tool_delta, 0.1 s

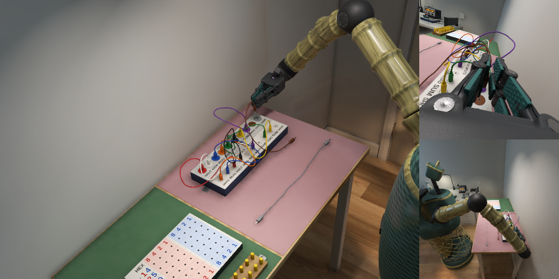R 89 1127 1541, -63 9 -77, -78 0 63, 10. Base. Camera 1270, -6 65 76, 100 9 0

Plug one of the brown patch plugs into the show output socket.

R481501513500500500490 B500500500
